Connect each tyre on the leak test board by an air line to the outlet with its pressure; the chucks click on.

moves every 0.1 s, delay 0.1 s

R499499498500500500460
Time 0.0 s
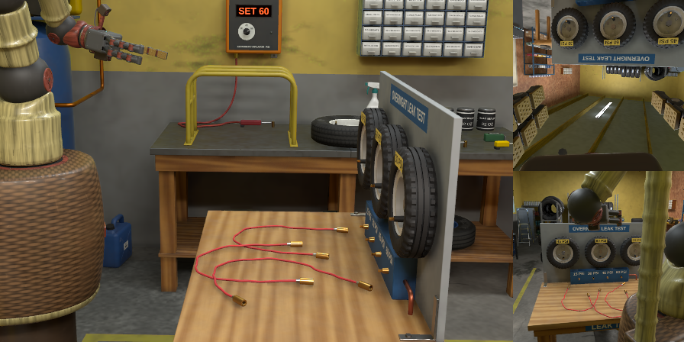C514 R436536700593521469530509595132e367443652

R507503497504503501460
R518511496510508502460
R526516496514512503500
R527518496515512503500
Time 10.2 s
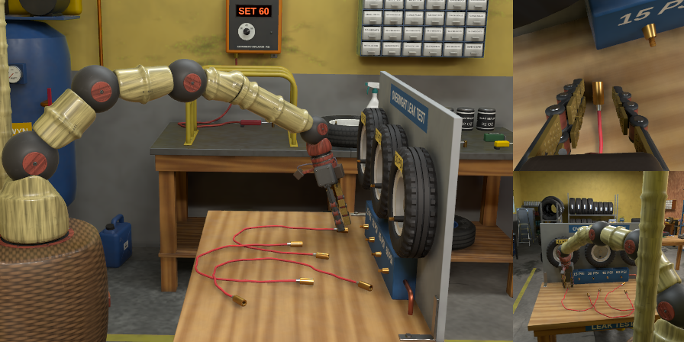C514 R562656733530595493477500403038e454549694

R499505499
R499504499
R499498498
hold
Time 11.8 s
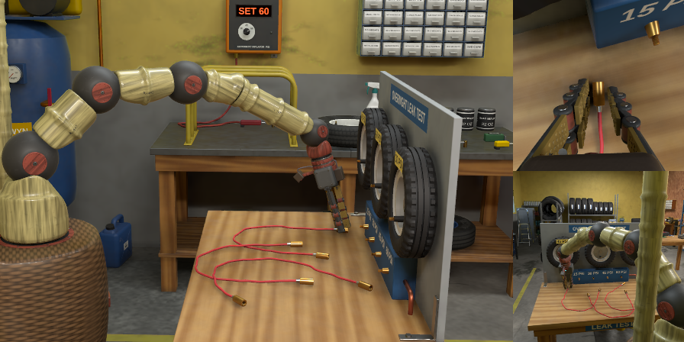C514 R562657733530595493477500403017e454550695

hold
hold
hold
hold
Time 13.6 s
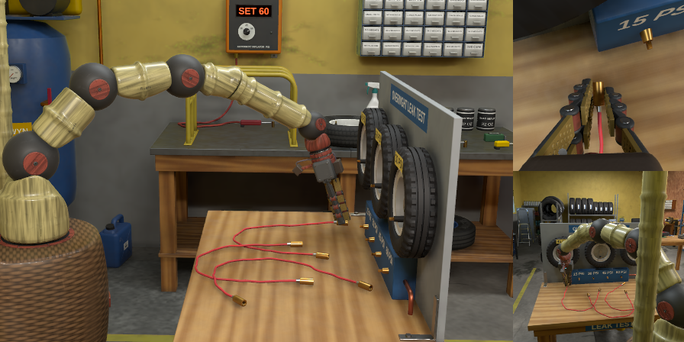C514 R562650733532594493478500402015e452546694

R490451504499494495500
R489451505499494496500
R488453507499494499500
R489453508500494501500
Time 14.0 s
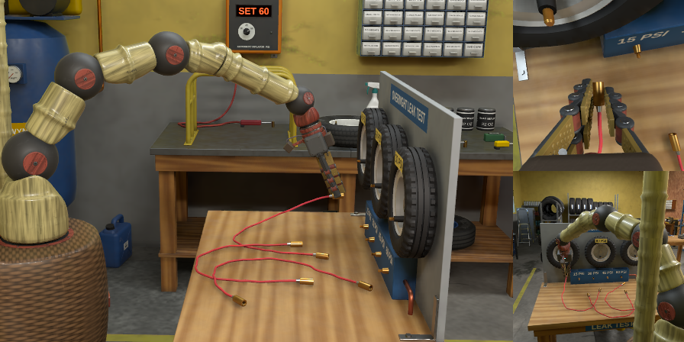C514 R558630736539592495487500401015e443532692

R491453508500494503500
R495455506500494504500
R505463505500495504500
R514475503500496504500
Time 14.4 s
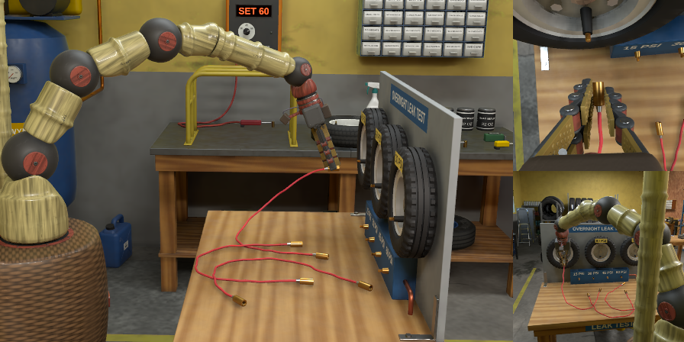C514 R556610740535594499497500400015e440524691

R518489501500498503500
R516496500
R508498499
hold
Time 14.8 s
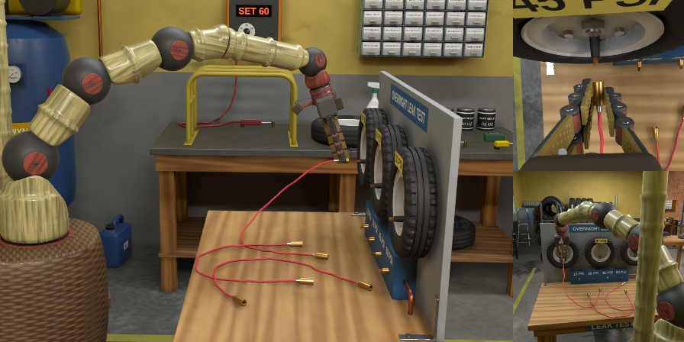C514 R562608740532595499498500400015e446529692

hold
hold
hold
R500498499
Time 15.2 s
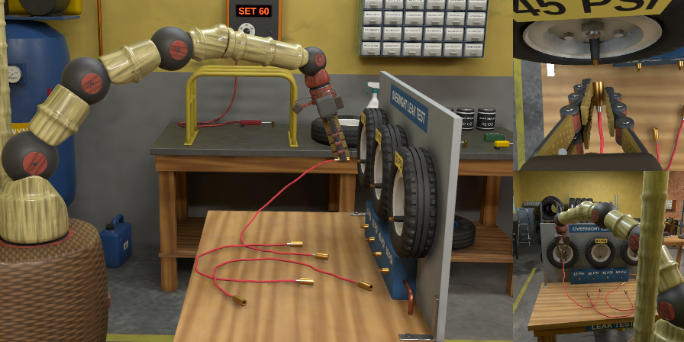C514 R562607740533594499498500400015e446529692

R503498499500500501500
R508499500500500503500
R510501500
R510500499501499501500
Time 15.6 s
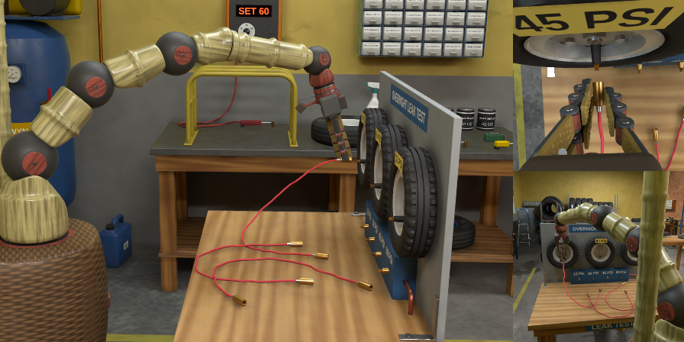C514 R565608741530595499498499400015e450534693

R507498498
R505496498
R505497498
R506498499
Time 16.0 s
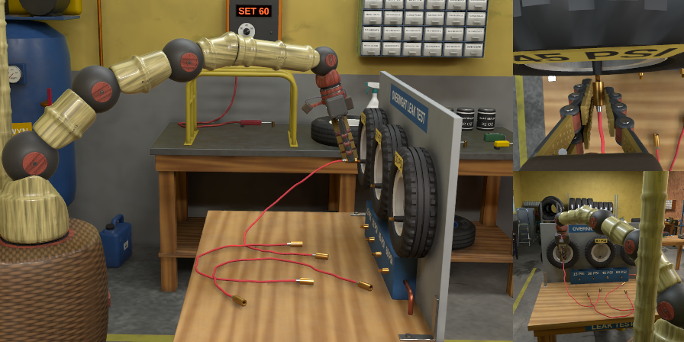C514 R568607741530595500499500400015e452536693

R508498499
R509497499
R509497498
R510497498
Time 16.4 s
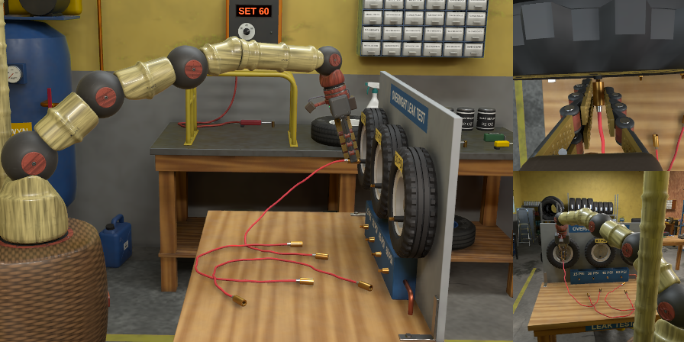C514 R569608741528596500499500400015e455541694

R510497499
hold
hold
R504497499
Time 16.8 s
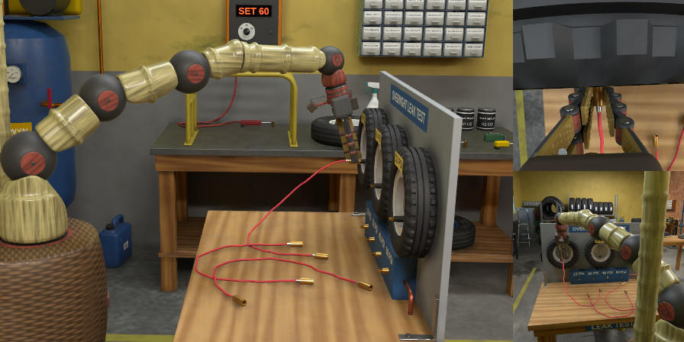C514 R570608741527596500499500400015e457544695

R500497498
R497498498
R495498498
hold
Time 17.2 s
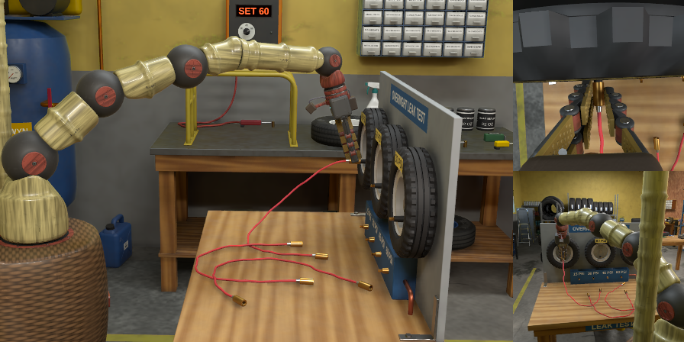C514 R570608741530595500499501400015e454539694

hold
R497497498500500500500
hold
hold
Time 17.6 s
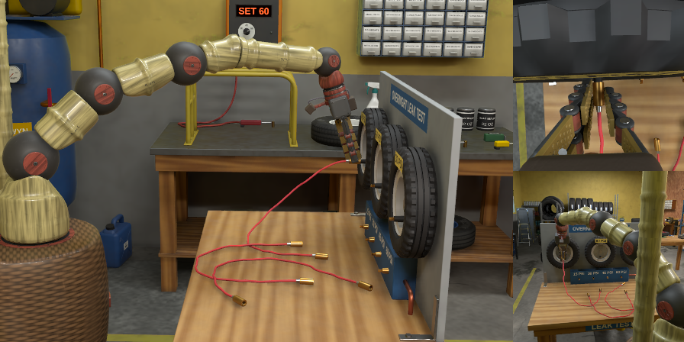C514 R570608741531595500499501400015e454538694

hold
R497497498500500500510
hold
hold
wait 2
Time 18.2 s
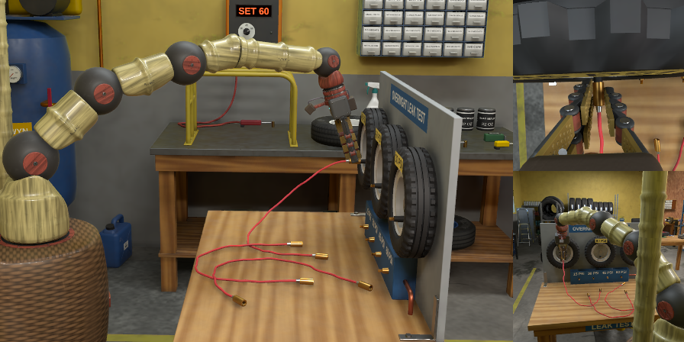C514 R570608741531595501500501400015e453538693

hold
hold
hold
R499498499500500500513
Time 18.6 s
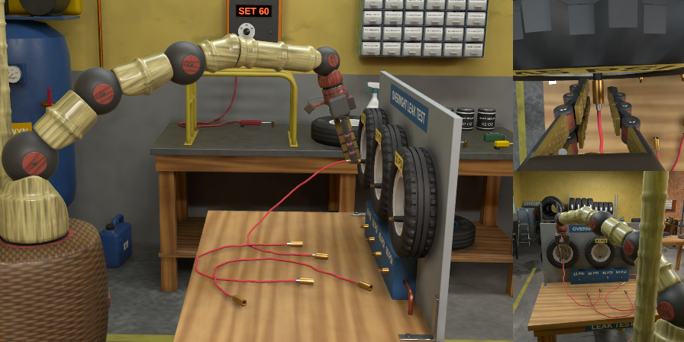C514 R570608741531595500499501400025e453538694

R493489498
R485479497500501500500
R475478491500500498500e482472494
R468486484500499496500
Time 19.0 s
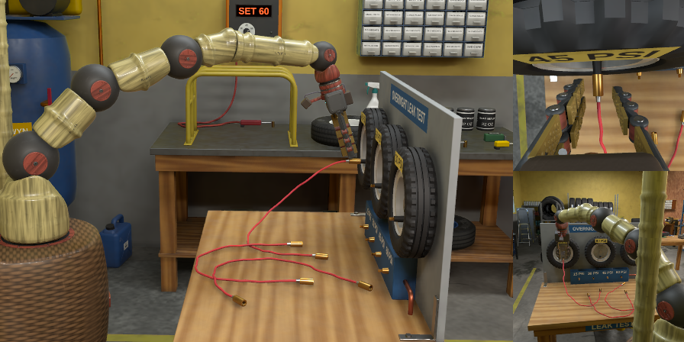C514 R566603740531595500499500400038e451534693

R464496478500499495500
R462506473500499495500
R462517471500499495500
R465525469500499495500
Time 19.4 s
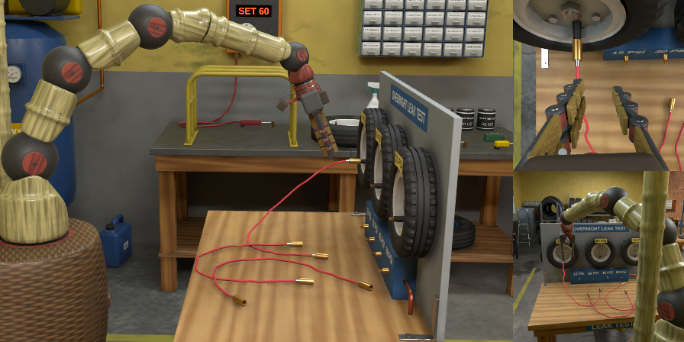C514 R550603731539592501501500400038e434516685

R468530470500499496500
R471534470
R474535471500499501500
R476536471499499503500
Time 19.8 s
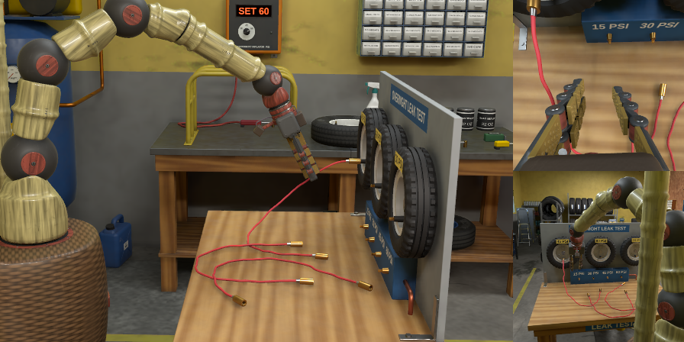C514 R536619717543590502503501400038e421508676

R477537471499499504500
R478537472500499505500
R480537474500499506500
R485535478499499507500
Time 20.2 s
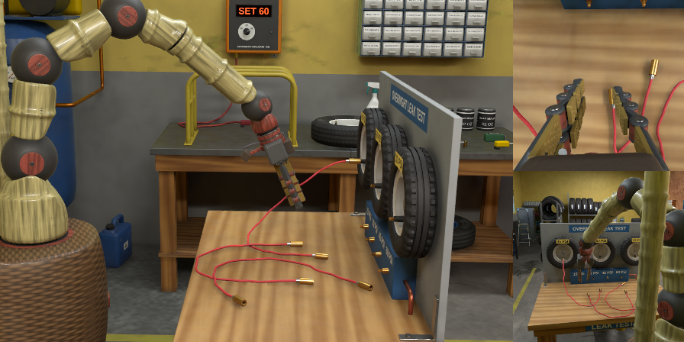C514 R527634707538592502504501400038e420509673

R490532483499499506500
R497527490500499504500
R501519496500500502500
R501508499
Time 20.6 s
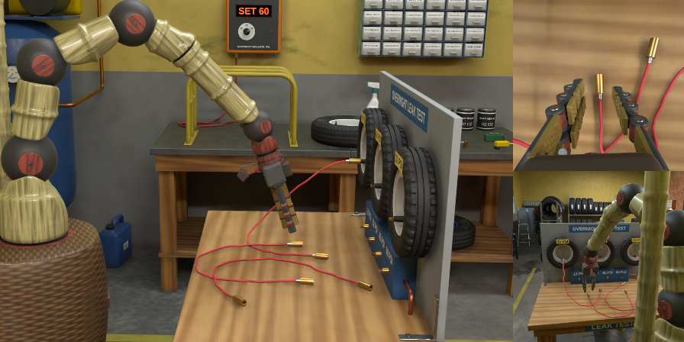C514 R524647701531595502505500400038e425513672

hold
R499497499
hold
hold
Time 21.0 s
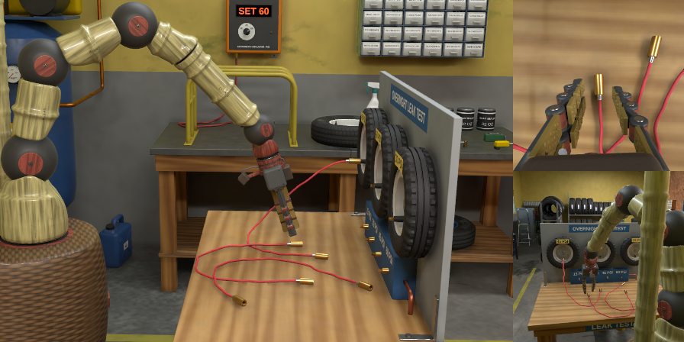C514 R524649701531595502505500400038e427515673

R500499499
R500499499
R501499499
hold
hold
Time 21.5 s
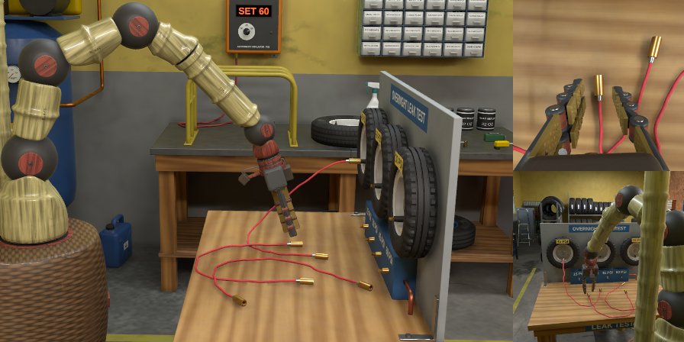C514 R525649701531595502505500400038e427515673

hold
R502504499
R505511499
R506515499
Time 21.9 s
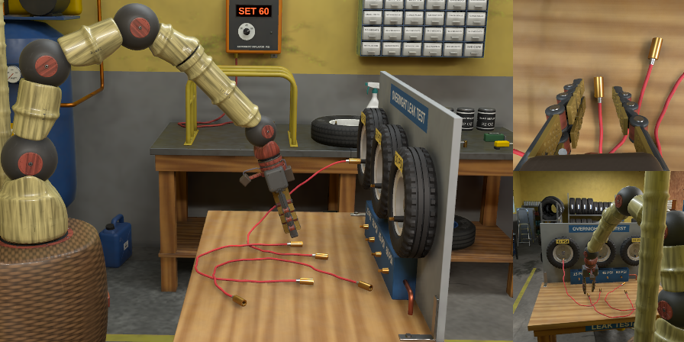C514 R526651701531595501505500400038e429517673

R505513499
R502509499
R500506499500500500462
R499503499
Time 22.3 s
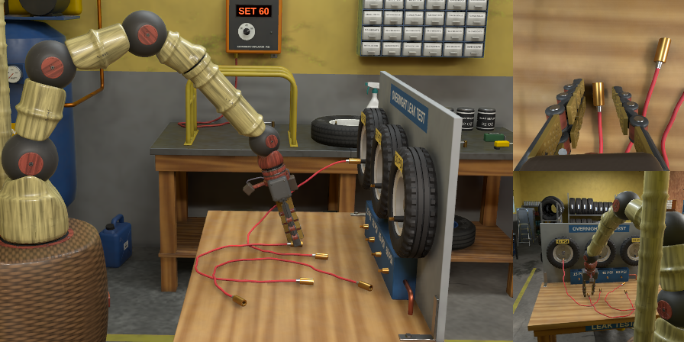C514 R527656701530595501505500400038e432519674

R499501499
hold
R499499499
hold
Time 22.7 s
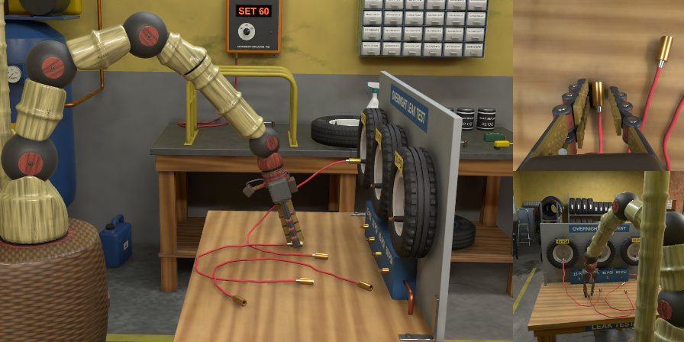C514 R527657701530595501505500400023e432520674

hold
hold
hold
R500486499500500499500
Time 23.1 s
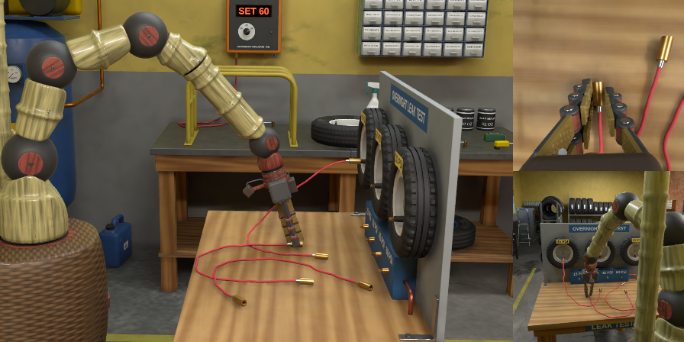C514 R527657701530595501505500400015e432520674

R502475498500501498500
R515470496501501496500
R529476493501502496500
R540487489500502497500
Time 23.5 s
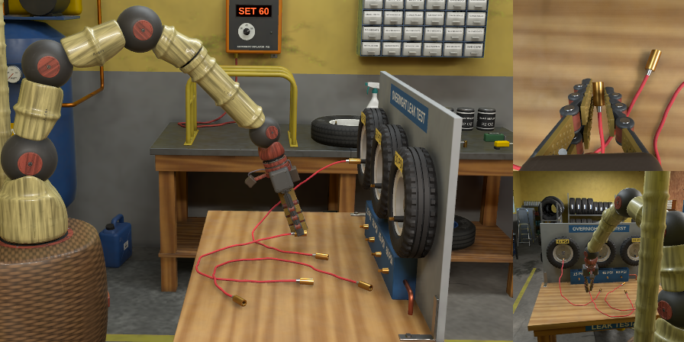C514 R531648700534594501504500400015e430517673

R544496486500502497500
R541500478500502499500
R536500472500502500500
R532499474500502501500
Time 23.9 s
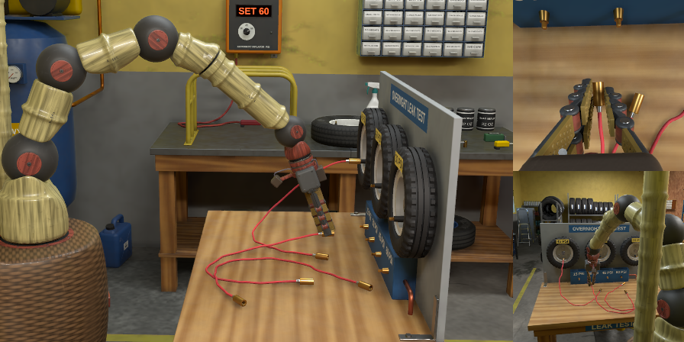C514 R549647693535594500501500400015e439522671

R528500481500501502500
R522499491
R516500497500501500500
R508498500
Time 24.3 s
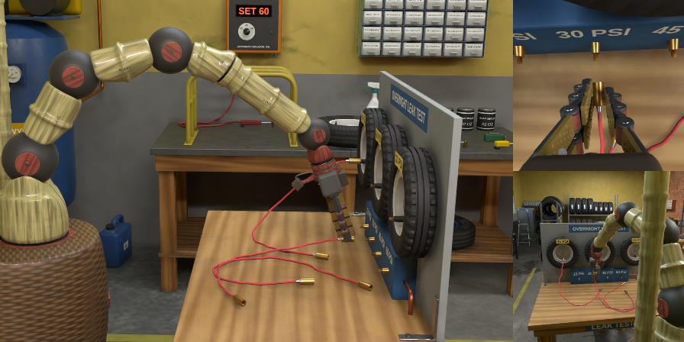C514 R561648686533595500499500400015e448528668

hold
hold
R499498500
hold
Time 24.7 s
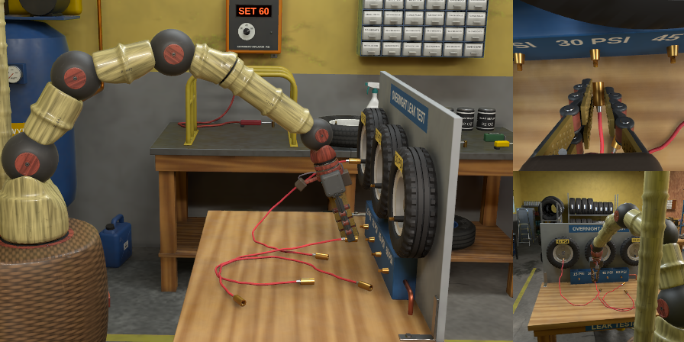C514 R562648686533594500499500400015e449530668

hold
R499498500
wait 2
R504498501500500502500
R509499501
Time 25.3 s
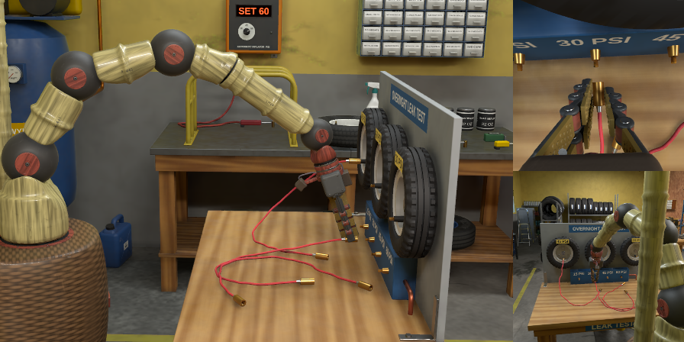C514 R562648686533594500499500400015e449530668

R510499501500500502500
R508499500
R507497499
R506497499
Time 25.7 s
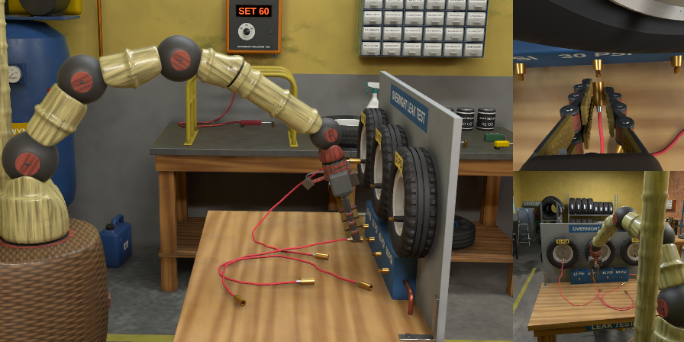C514 R566648687530595500499500400015e453533669

R507497500
R508497500
R509497500
R510496500
